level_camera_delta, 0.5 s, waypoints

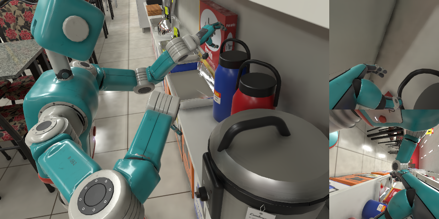R -20 373 451, 40 87 30, -58 -1 81, 63, tips 10 -25 70, 13 87 70, 3 88 71, -8 88 68, -21 83 54. L 165 241 727, 76 47 45, -40 88 -25, 47, tips 10 -2 82, 16 -59 83, 4 -60 83, -7 -26 43, -14 -26 39. Camera 599, -5 58 81, 100 8 0

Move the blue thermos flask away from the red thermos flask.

R500500500500500499500t500500500m500500500l500500501 L452497507500499500501t500499500i500500500m500499500r500500499l499500499
